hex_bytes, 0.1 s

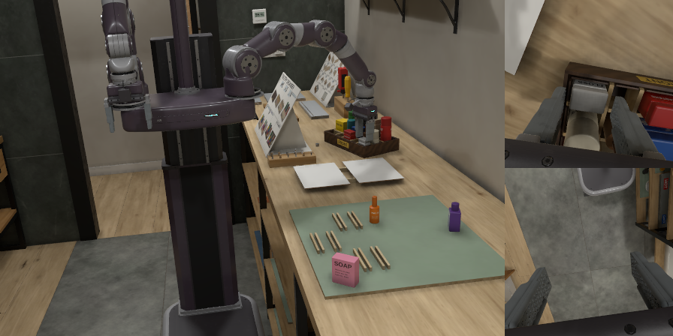R -373 389 1482, 0 100 0, 99 0 13, 94. L 394 625 2005, -1 100 0, -44 -1 90, 54. Base. Camera 705, -2 34 94, 100 7 0

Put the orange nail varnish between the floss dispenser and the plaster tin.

8057FC7FF80080080000086F7627688017FB8476C3800800800
